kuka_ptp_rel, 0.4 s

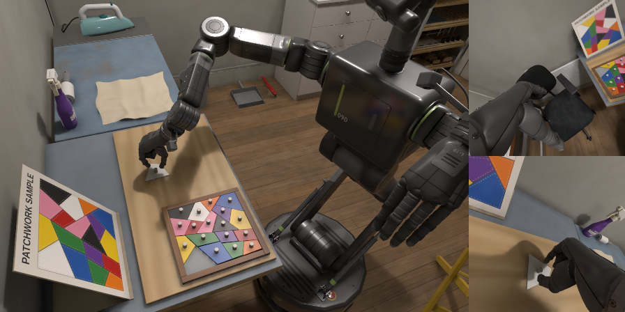R joints 103 52 -119 96 54 -68 97, 552 -354 51, 0 0 -100, 77 -64 0, 15, tips 15 26 124, 15 68 126, 7 44 74, -10 40 66, -22 39 60. L joints 121 63 -68 113 92 -104 50, 389 280 397, 0 0 -100, -100 0 0, 96, tips 15 12 123, 21 -106 124, 4 -106 125, -13 -107 122, -28 -104 102. Torso joints 285. Camera 810 354 819, -45 -55 -71, -80 60 5

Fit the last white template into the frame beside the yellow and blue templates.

R: PTP_REL {A1 -2.15, A2 -0.54, A3 -0.13, A4 -0.85, A5 -1.59, A6 1.23, A7 1.34}
R: GRIP(3.0)
R: SET_thumb({thumb_x -0.6, thumb_y 8.7, thumb_z 0.1})
R: SET_index({index_x 0.8, index_y -11.5, index_z 0.2})
